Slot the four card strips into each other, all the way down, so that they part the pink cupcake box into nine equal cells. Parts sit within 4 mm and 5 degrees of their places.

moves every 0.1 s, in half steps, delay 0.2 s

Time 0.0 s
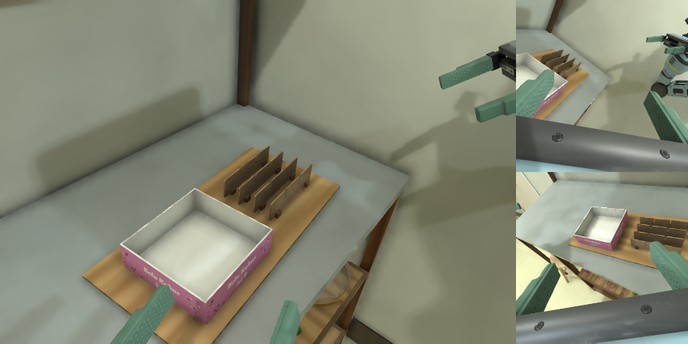C537 R575557371413549499503507600110e653600384 L499573297535507593590469469110e528600194

hold
B504502499
B514506498
B528512496
B540517494
B549521492
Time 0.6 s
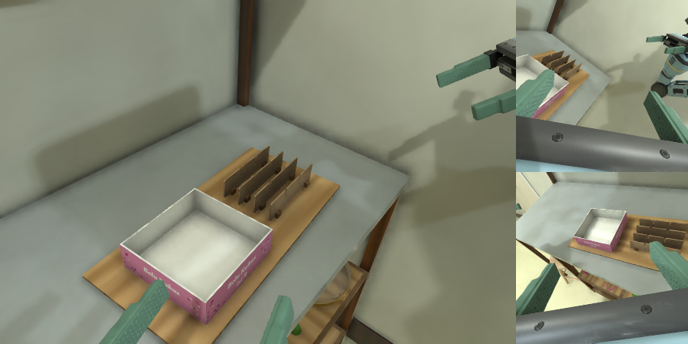C537 R571556373413549500504507600110e648600386 L494573300535507593590470468110e521600197

B553522491
B552522491
B548520492
B540517494
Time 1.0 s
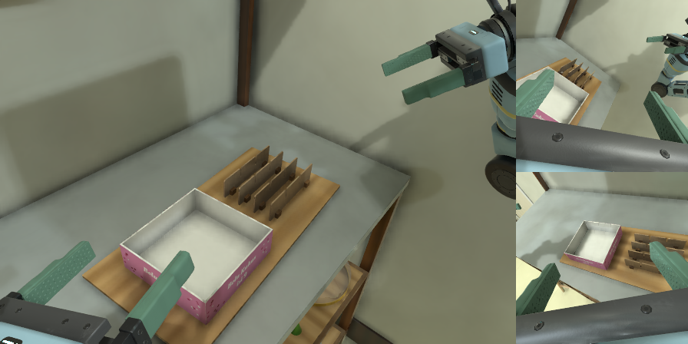C537 R549557384413549502506507600110e628600393 L471573312538507592589469466110e497600208

B528512496
B514506498
hold
hold
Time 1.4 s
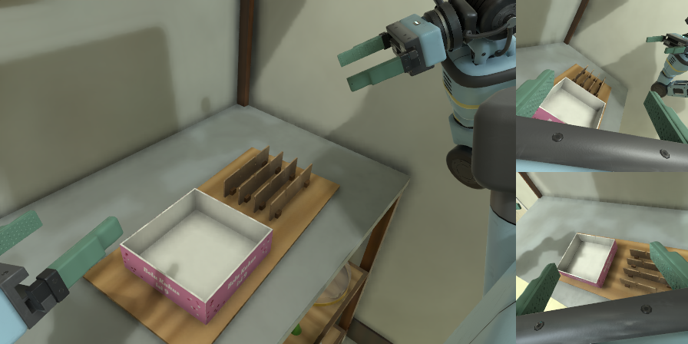C537 R536557390413550503508507599110e616600398 L457574320539507592588469464110e483600215

hold
hold
hold
hold
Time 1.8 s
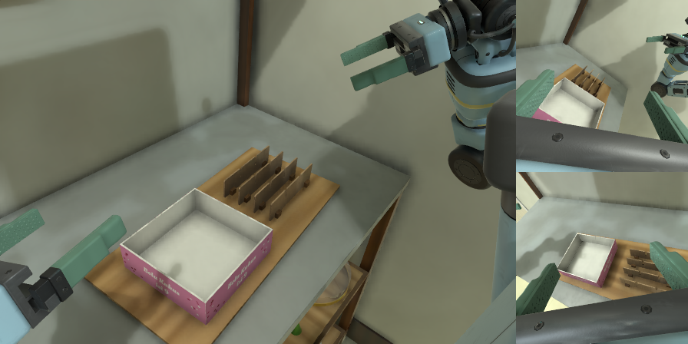C537 R538557389413549503508507599110e617600398 L459573319539507592588469465110e483600215

hold
R492504511498502498460e512490510 L510504509498502502460
R480512528497504494500e519480519 L522512521495502505460
R464520551494508489500e505478519 L541520538491504510460
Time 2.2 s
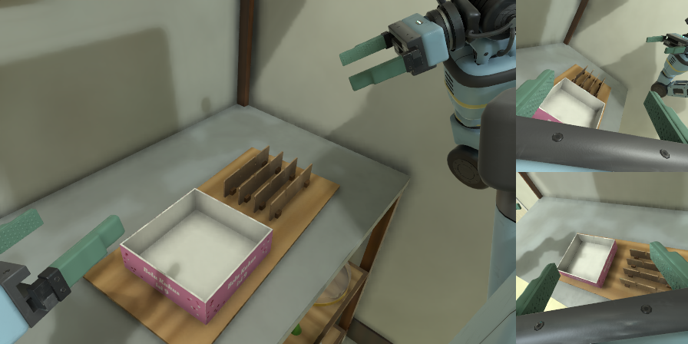C537 R537557390413550503508508599108e617599399 L459574320540508591588470464104e483600215

R452528569490512485500e482482513 L557526552488506512460
R444532578489514484500 L567532560486506514460
R441534583489514484500 L571536563484508515464
R439534583489514484500 L571534565484508515500
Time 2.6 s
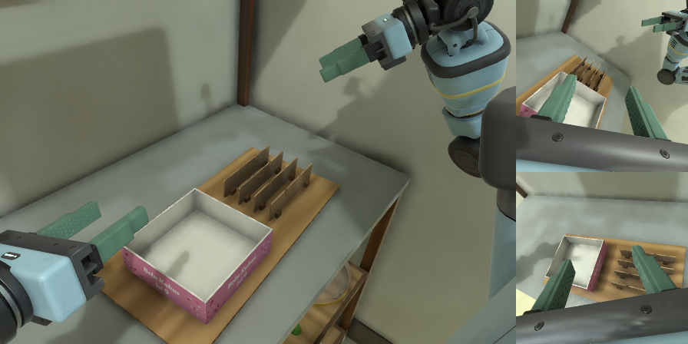C537 R527563404419559506517513598070e615595403 L471579330542518589589474463046e480599218

R439534583489514484500 L571536565484508517500e480506554
R441534583489514484500 L571536565484508517500
R441532583489514484500 L571534565484508515500
R439532583489514482500e438458506 L567534566484508515500
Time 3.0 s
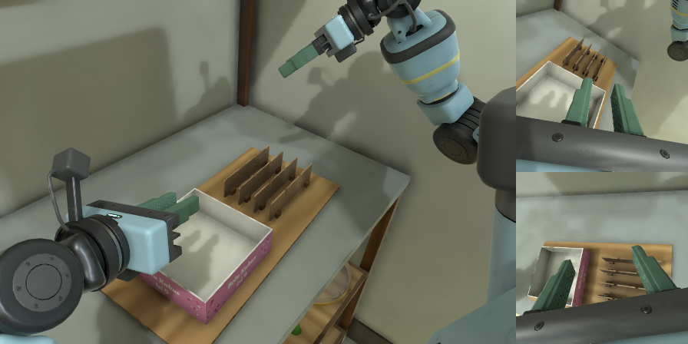C537 R514570422428569508529518594070e605588405 L487587345544534583590481460024e476600230

R441532583489514484500e434454503 L564534569484508517500
R444532578489514484500 L556532570484508517500
R447528573490512485500 L554530568484506515500
R454524564492512487500 L552530571484506515500
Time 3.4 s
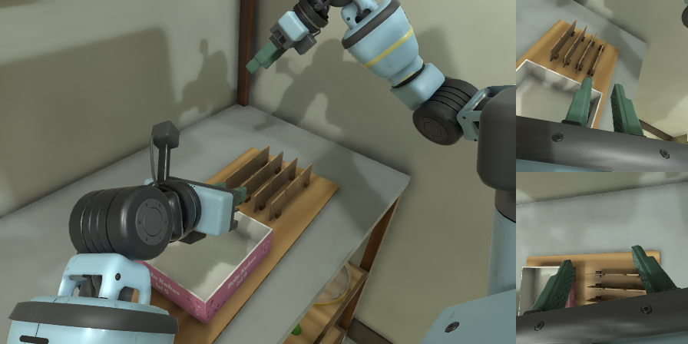C537 R501578439439579508540522589070e592578407 L501594360544548576589487456024e474602249

R460520553494510489500 L551532575483508517500
R472514537497506492500 L547530579483510517500
R482508523497504496500 L544530582483510517500
R492504511 L542530582483508517500
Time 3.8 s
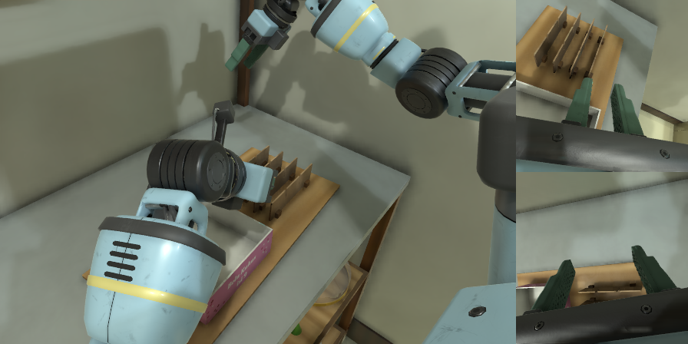C537 R493582451447584507548523585070e581565406 L512601376542562566587492452024e477600271

R496500503500502500500 L542530582485508519500
R500500500 L541530580485508519500
L539528577484508517500
L533522566486506512500
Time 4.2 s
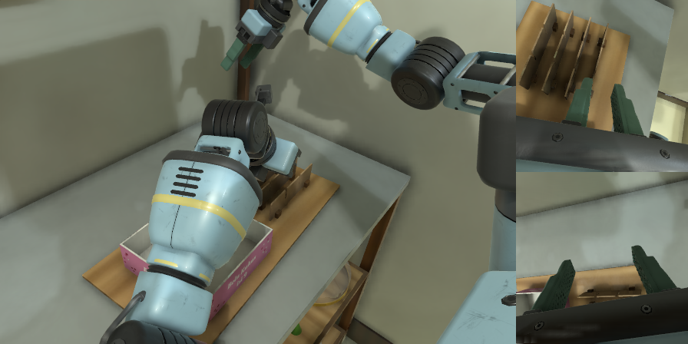C537 R491583452448585507549523584070e579563406 L521608394536576554585497447024e484594294

L527518552489504510500
L518512536493504507500e523470541
L510508523497502505500
L504504512498500502500
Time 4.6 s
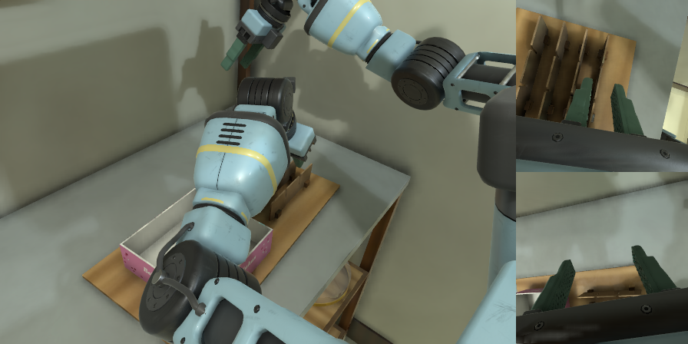C537 R492583452447585507549523584070e579563406 L527612406532583546583499444024e492586308

hold
hold
L500506500
L500518500500502500500
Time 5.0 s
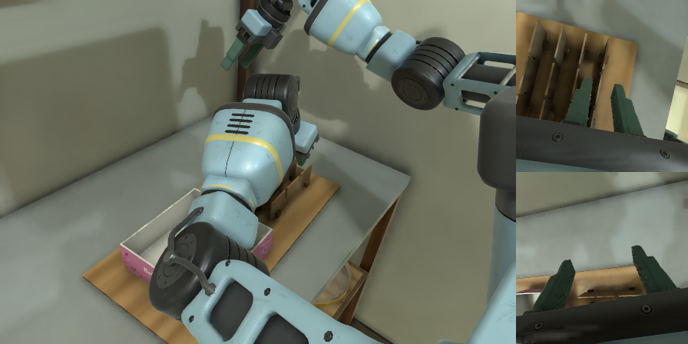C537 R491583452447585507549523584070e579563406 L528612408531584545583500444024e493585310

L500534500
L502546502
L502552502
L502550500
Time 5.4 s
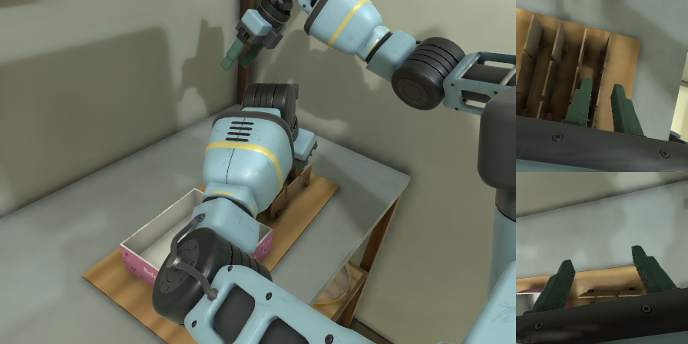C537 R491583452447585507549523584070e579563406 L528619408531584545582500443024e495587309

L500546500
L500540500
L500528500
L500516500
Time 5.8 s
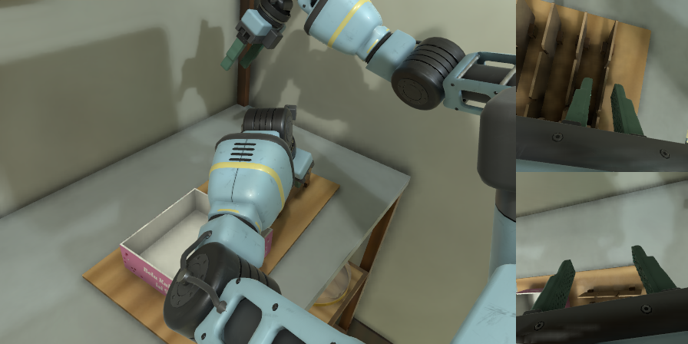C537 R491583452447585507549523584070e579563406 L528629408532584545582500443024e497591308

L500508500
hold
hold
L500500500500502500476
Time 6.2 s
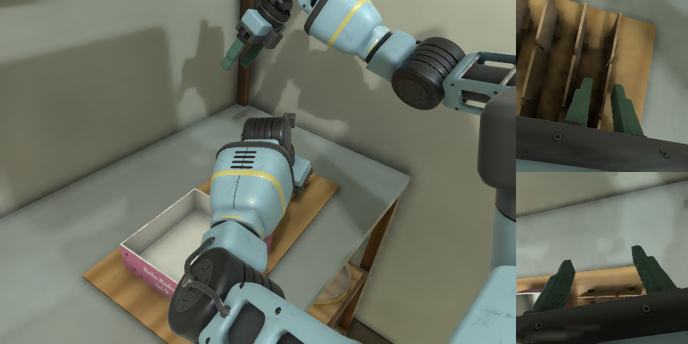C537 R491583452447585507549523584070e579563406 L528631408532584545582500443024e498592307

hold
hold
hold
hold
hold
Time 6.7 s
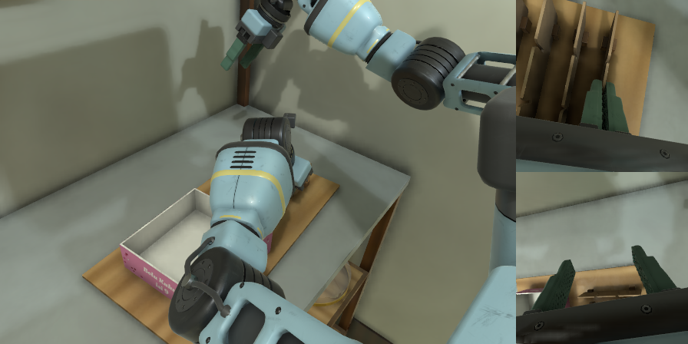C537 R492583452447585507549523584070e579563406 L528632408532584545582500442002e498592307

hold
hold
L498488500
L498472500e486488502
L500448500
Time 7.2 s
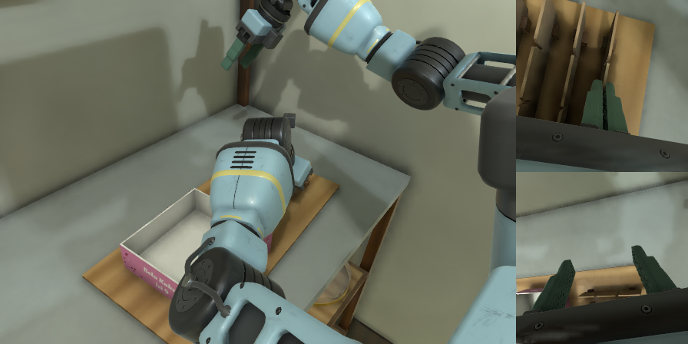C537 R492583452447585507549523584070e579563406 L528631408532584545582499442002e498591307

L498430500
L493426495500500500500
L482434487
L463452472
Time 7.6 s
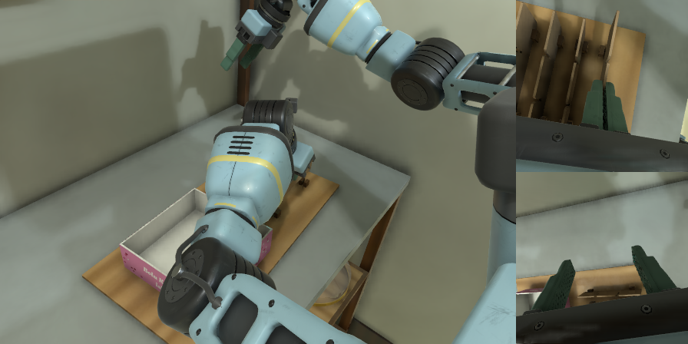C537 R491582452447585507549523584070e579563406 L528619408532584545582500442002e494587309

L447470458e451498463
L430490446e445506448
L421500440e447510438
L417504437500500500500e451512433
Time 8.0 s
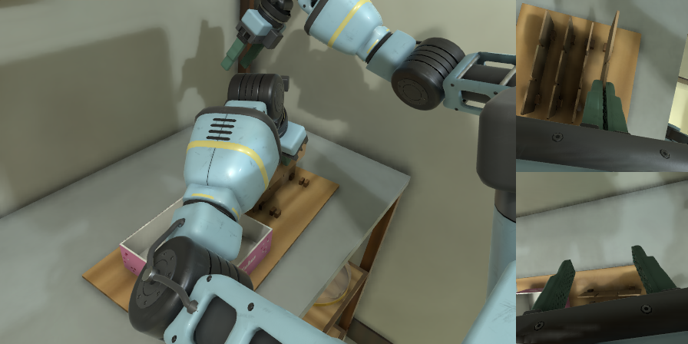C537 R491583452447585507549523584070e579563406 L519610401532583545582500443002e484586302

L415502437e453508433
L416506435e457506432
L417504437
L421504438
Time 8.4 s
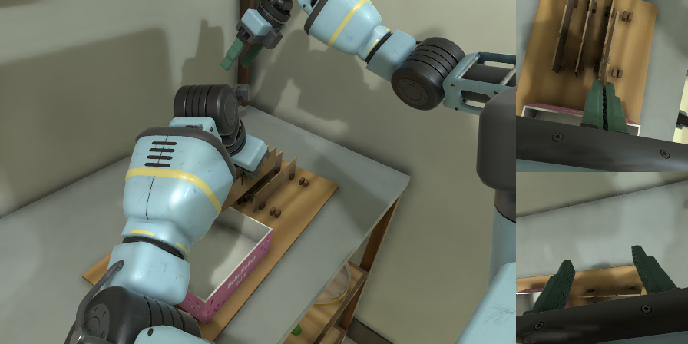C537 R491583452447585507549523584070e579563406 L500611387531583545582500443002e474588287

L424504442
L435502450
L449504460
L465504473
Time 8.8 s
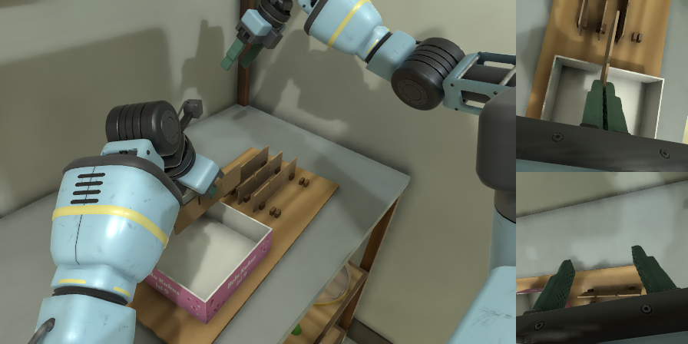C537 R491583452447585507549523584070e579563406 L483611374531583545582500443002e468588274

L477502485
L491500493
hold
L500500500
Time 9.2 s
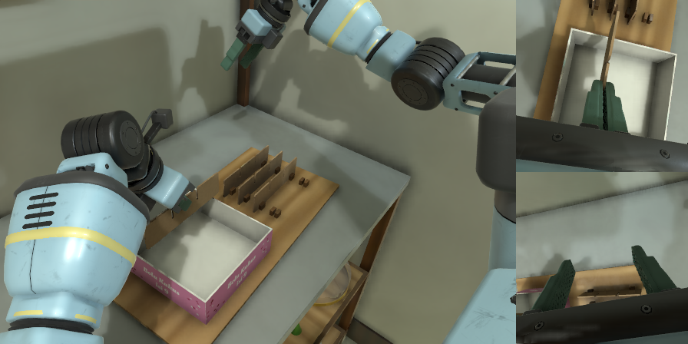C537 R491583452447585507549523584070e579563406 L476612368531584545582500443002e466588270

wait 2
L500502500
L502506500
L504512497
L504516497
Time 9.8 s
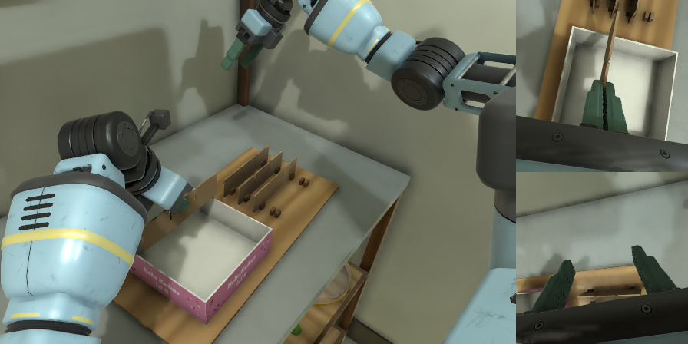C537 R491583452447585507549523584070e579563406 L476613368531584545582500443002e466588270

L502520498
L500524500
L500532500e503508491
L500540500e505510491
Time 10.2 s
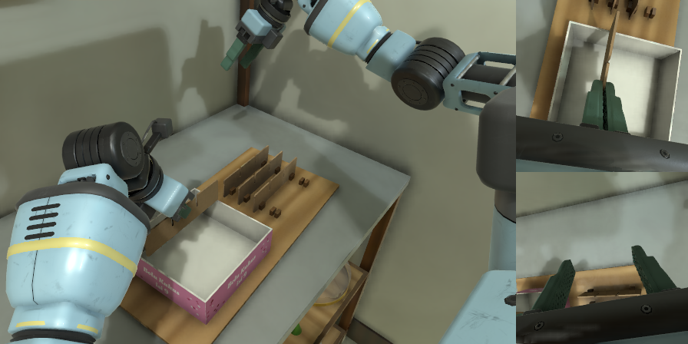C537 R491583452447585507549523584070e579563406 L477617368531584545582500443002e467590269

L500546498e509514492
L500548500
L500542500
L502530500
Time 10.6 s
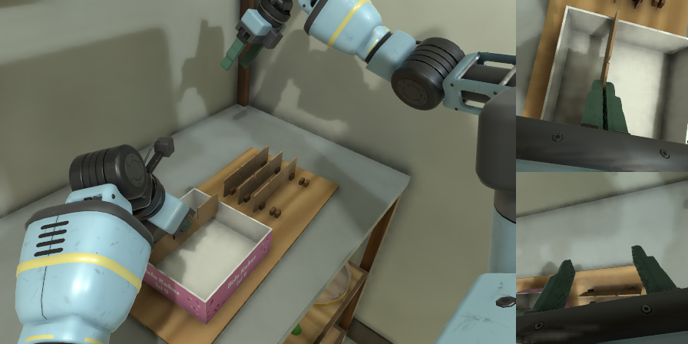C537 R491582452447585507549523584070e579563406 L476626368531584545582500443002e469593267

L500516500
L500510500500500500510
L500504500500500500505
hold
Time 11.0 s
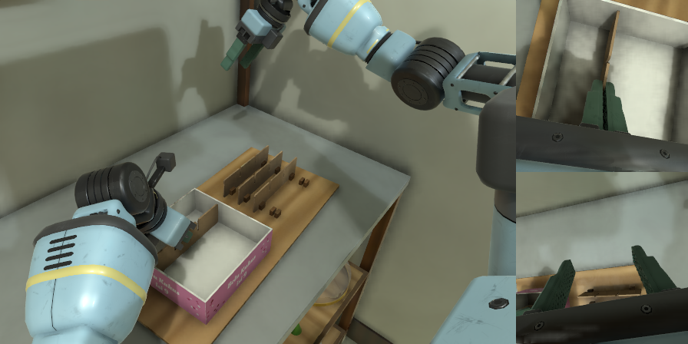C537 R491583452447585507549523584070e579563406 L477631368531584545582500443010e470595267

hold
hold
hold
hold
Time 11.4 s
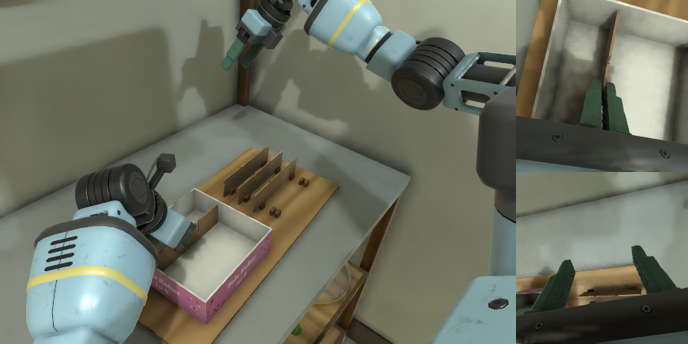C537 R491583452447585507549523584070e579563406 L477631368531584545582500443004e470595267

hold
hold
hold
L500492500
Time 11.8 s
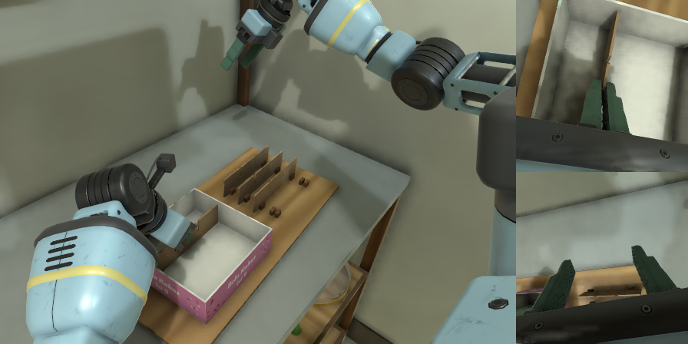C537 R491583452447585507549523584070e579563406 L477631368531584545582500443004e470595267

L500482500
L500466500
L500454500
L500446502
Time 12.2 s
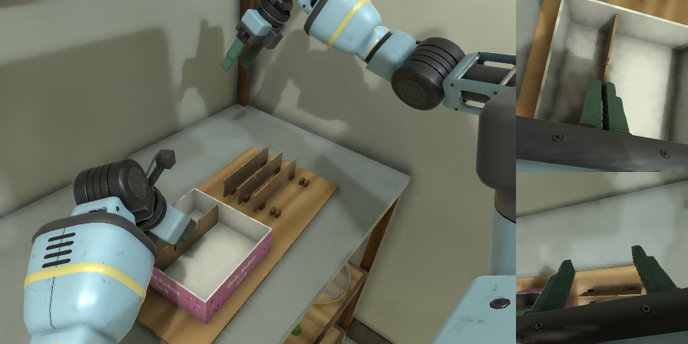C537 R491583452447585507549523584070e579563406 L477627368531584545582500443004e469593267

L505448507500500500520
L522462523
L542476544
L559492561502500498500e520498558
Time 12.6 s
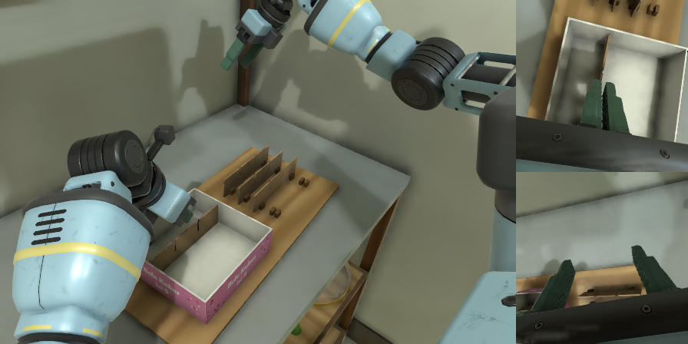C537 R491582452447585507549523584070e579563406 L479617370531584545582500443018e468590270

L569502574e527498565
L573508577
L574506579502500500500
L573506577
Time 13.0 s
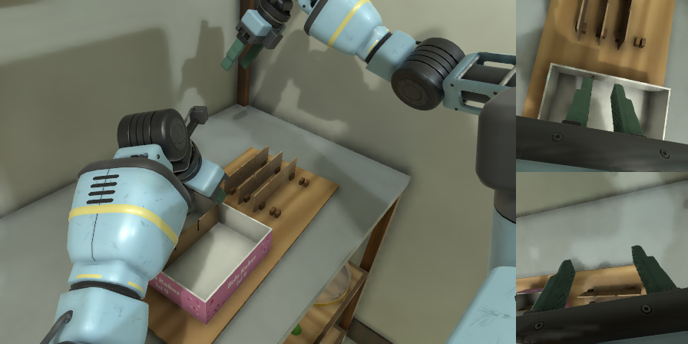C537 R491583452448585507549523584070e579563406 L493616385532583546582500443024e474590285

L573504575
L573506575502500500500
L568506572
L558504559502498500500e545480551
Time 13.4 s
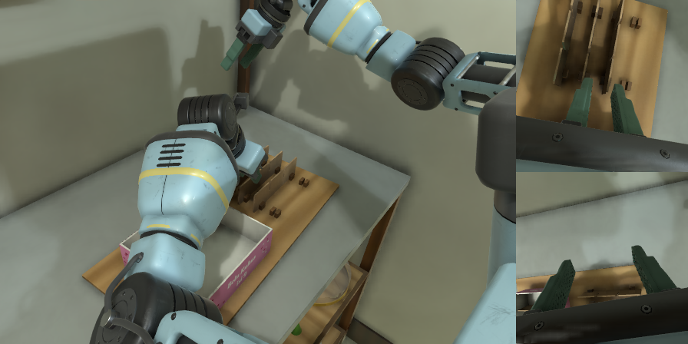C537 R491583452447585507549523584070e579563406 L509617402533582546582500443024e485588301

L546504547e535482539
L529502532502500500500
L517502519
L506498509
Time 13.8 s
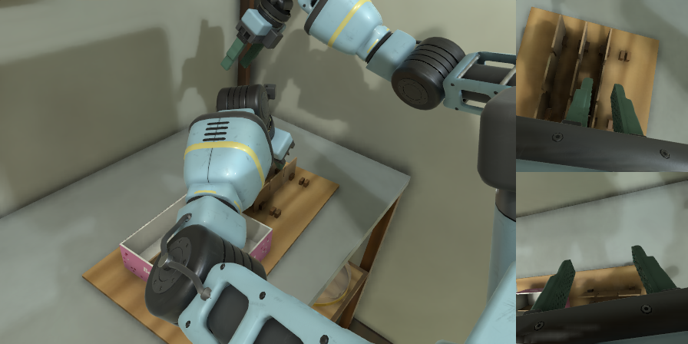C537 R492583452448585507549523584070e579563406 L520619412533582547582500443024e494585310

hold
hold
L500500500
L500502500
L500508500
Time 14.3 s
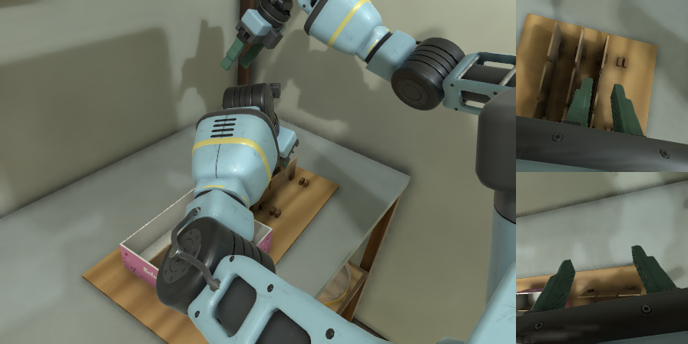C537 R491583452447585507549523584070e579563406 L520618414533582547582500443024e494584311

L500516500
L500528500
L500540500
L500544500
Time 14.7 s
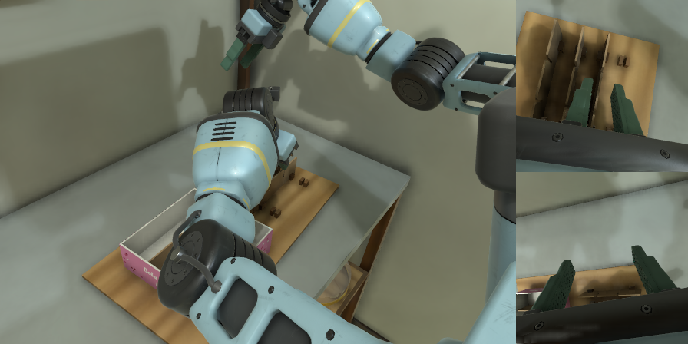C537 R491583452447585507549523584070e579563406 L520622414533582547582500443024e495585311

L498542500
L500532500
L500520500
L500508500
